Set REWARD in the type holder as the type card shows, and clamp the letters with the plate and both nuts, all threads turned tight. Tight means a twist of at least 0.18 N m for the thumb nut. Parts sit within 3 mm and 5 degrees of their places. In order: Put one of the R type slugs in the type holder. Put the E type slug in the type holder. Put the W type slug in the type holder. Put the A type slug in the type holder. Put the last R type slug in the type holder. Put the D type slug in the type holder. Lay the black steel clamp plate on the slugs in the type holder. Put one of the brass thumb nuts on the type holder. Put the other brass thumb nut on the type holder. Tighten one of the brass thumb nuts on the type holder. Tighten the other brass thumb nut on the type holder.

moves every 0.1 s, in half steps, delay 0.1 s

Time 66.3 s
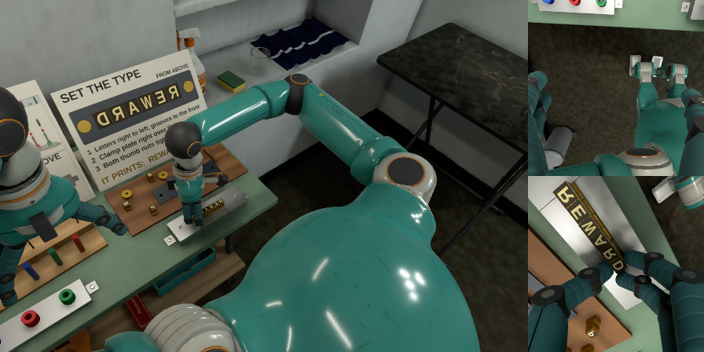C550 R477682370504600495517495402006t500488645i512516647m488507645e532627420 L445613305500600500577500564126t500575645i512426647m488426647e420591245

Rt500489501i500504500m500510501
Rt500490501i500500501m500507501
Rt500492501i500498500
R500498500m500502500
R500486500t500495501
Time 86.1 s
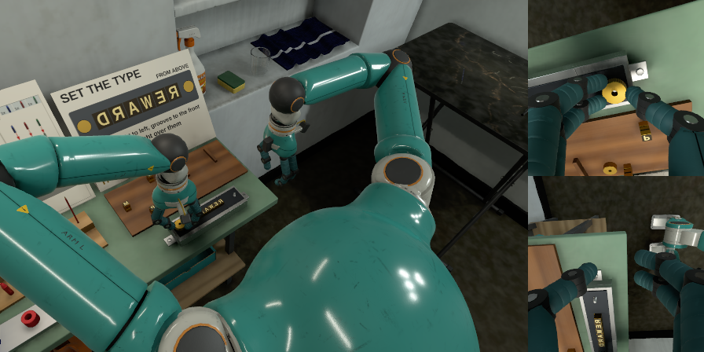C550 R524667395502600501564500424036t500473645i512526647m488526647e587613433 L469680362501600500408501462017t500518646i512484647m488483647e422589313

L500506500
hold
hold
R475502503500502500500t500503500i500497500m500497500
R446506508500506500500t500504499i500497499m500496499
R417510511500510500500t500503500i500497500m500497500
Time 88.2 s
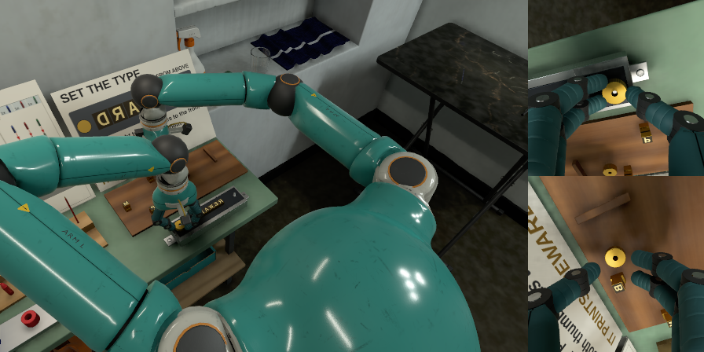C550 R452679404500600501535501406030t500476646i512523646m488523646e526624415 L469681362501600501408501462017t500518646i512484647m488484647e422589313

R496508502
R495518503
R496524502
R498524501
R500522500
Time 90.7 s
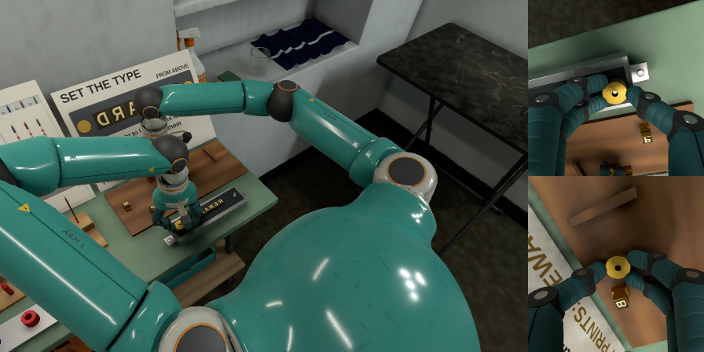C550 R451686405500600501535501406018t500482646i512519647m488516646e525628415 L469681362501600501408501462017t500518646i512484647m488484647e422589313

hold
R500504500
R500498500
R500478500e501482502
R504456500497494499500e504470505
R527440492500470500500
R551440482500446500500
R573462476500428500500
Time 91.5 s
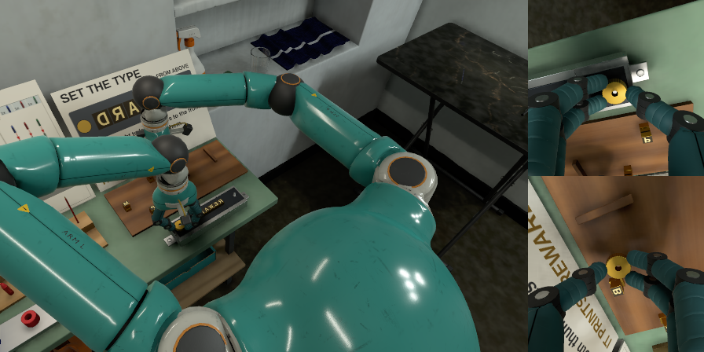C550 R454678404500600500544500410018t500483646i512519647m488516646e527623417 L469681362501600501408501462017t500518646i512484647m488484647e422589313

R584484471500418500500
R586498472499414498500e561498535
R586498472499412498500e558496530
R586500470499412498500e559500527
R587502469499414498500e558502523
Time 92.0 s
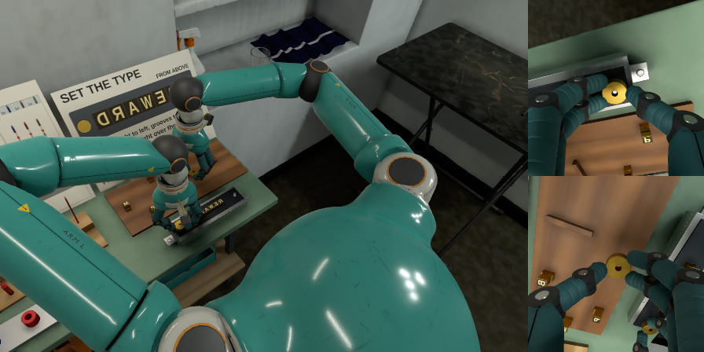C550 R475673397499600501593501464018t500483646i512519647m488516646e543621427 L469681362501600501408501462017t500518646i512484647m488484647e422589313

R588504471499418498500e556502520
R585508473499428498500e558504519
R565518478499446498500e541508512
R540526486499466498500
R519518493497484499500
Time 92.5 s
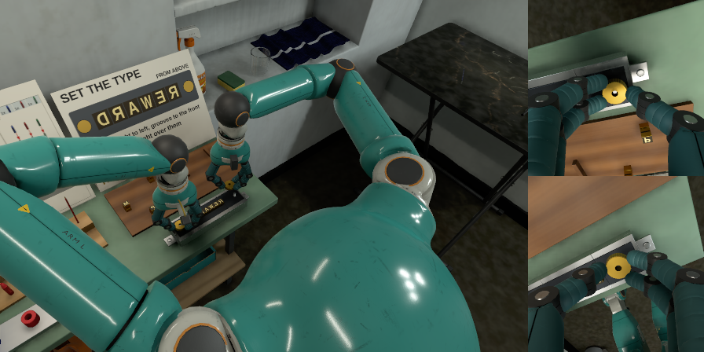C550 R497675389500600501595500531018t500483646i512519647m488516646e558622432 L469681362501600501408501462017t500518646i512484647m488484647e422589313

hold
R500500500
hold
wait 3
R499502498
R498504496
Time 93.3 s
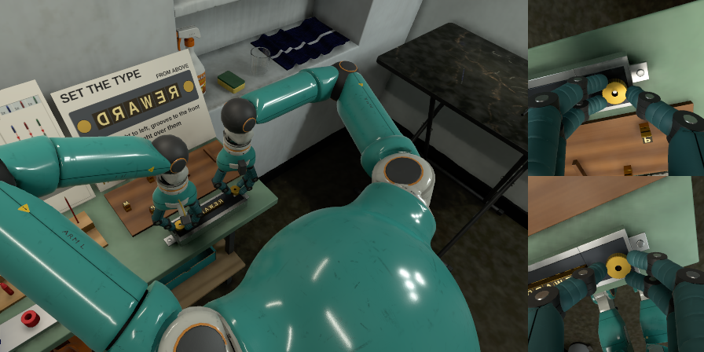C550 R500678388500600500592500538018t500483646i512519647m488516646e560623432 L469681362501600501408501462017t500518646i512484647m488484647e422589313

hold
R500504500
R500506500 Lt500494498
R500506500
R500506500
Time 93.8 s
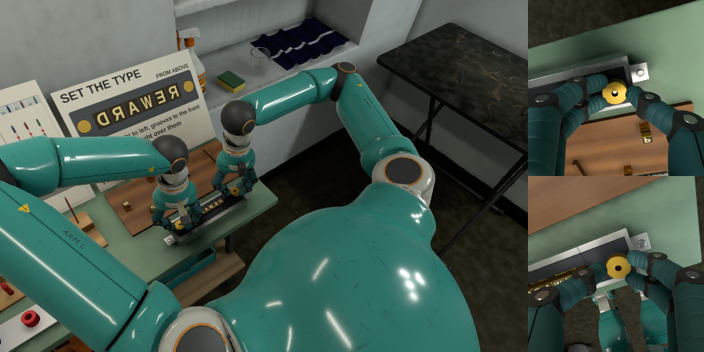C550 R500679388500600500593500538018t500483646i512519647m488516646e560624432 L469681362501600501408501462017t500518646i512484647m488484647e422589313

R500506500
R500504500
R500502500
hold
hold
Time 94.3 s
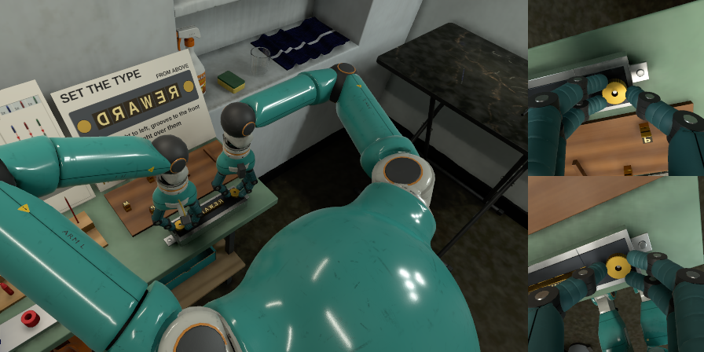C550 R500680388500600500592500538018t500483646i512519647m488517646e560625432 L469681362501600501408501462017t500518646i512484647m488484647e422589313

R498500501
Rm500495499
R498500501500512500500 L500502500500512500500
R498500501500536500500 L499502503498536501500
R499500503500564500500 L499502503500564500500
R499500503500592500500 L499502503502592499500e495510498
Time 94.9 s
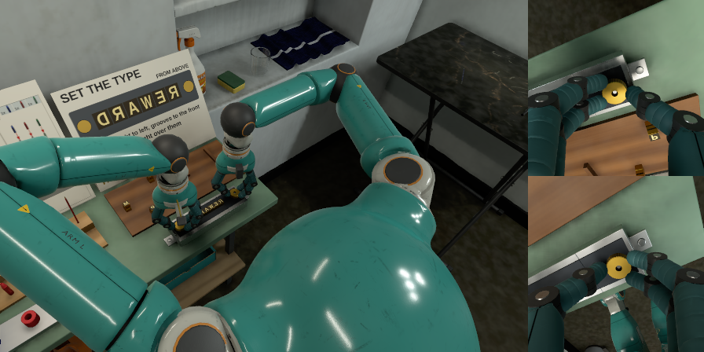C550 R500680388500600500598500521018t500483646i512519647m488517647e560625432 L469681362500600500402500479017t500518646i512484647m488484646e422590313

R499500503500608500500 L498502501503610501500
R500500504498614501500e504494500 L501502502503616501500
R502500504498614501500 L501502502503616501500
R502500504498614501500 L501502502503614501500
R502500504497614499500 L501502502503616501500e495512498
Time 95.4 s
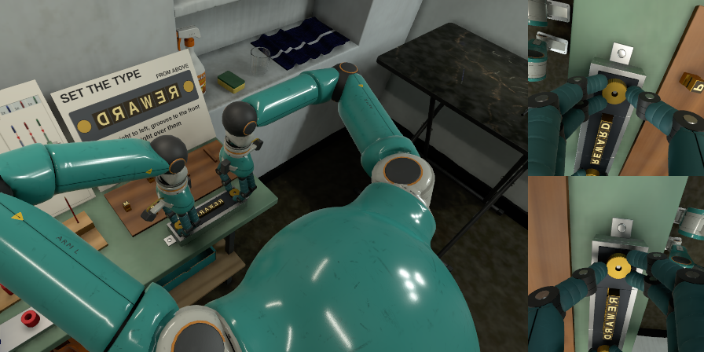C550 R500680388498600499570501429018t500483646i512518647m488517647e561625432 L469681362501600501430500571017t500518646i512484646m488484646e420593312

R502500504497614499500 L501502502503616501500
R502500504497614499500e504494500 L500502500503616501500
R503500501497614499500 L500502500503616501500
R503500501496614500500 L500502500504616503500e495512498
R503500501495614498500i500495499m500493497 L500502500504616503500
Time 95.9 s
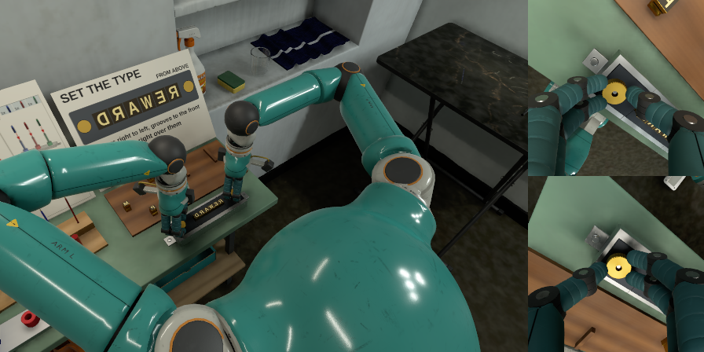C550 R500680389498600499472498404018t500483646i512519647m488517647e562624433 L469681362503600502528498596017t500518646i512484646m488484646e418597311

R503500501495614498500 L502502499504616503500e494510496
R502500499495616498500 L500502500505616502500
R502500499496616497500e504494500 L500502500505616502500e498510496
R502500499496614497500 L499502498504614503500
R501500497496614497500 L499502498504614503500
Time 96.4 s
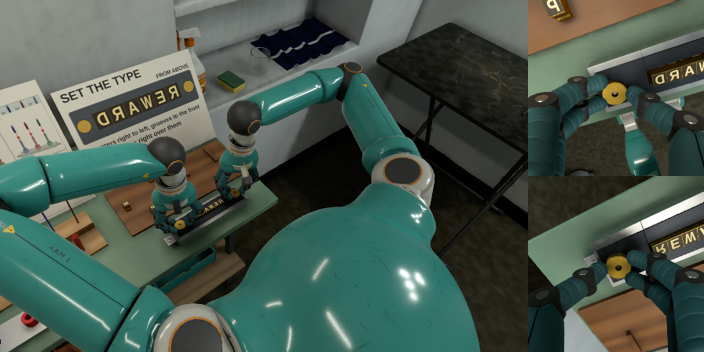C550 R501680389497600498403496477017t500483646i512519647m488516646e564624433 L470681362503600503598496521017t500518646i512484646m488484646e417600311

R501500497496614497500 L499502498504614503500e497510499
R501500497496614495500 L499502498504616505500
R499500498496614497500e497494499 L499502498504616505500
R499500498496614497500 L499502498504616503500
R499500498496614497500 L499502498504614503500e500506500
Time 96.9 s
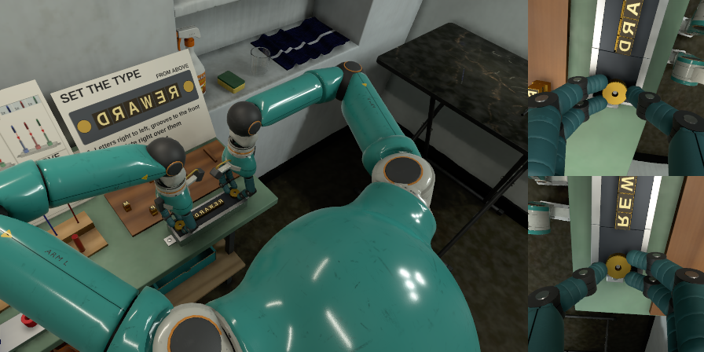C550 R501680388497600498432499574017t500483646i512518647m488516646e563624433 L470681362504600503566500425017t500518646i512484646m488484646e416603310

R497502499495614498500m500495499 L497502499504614505500
R497500499496614497500e495496498 L497502499504616505500
R497500499496614495500 L497502499503616505500
R497500499496614497500 L498502501502614504500e498504501
R497502499496590497500 L498502501504588503500
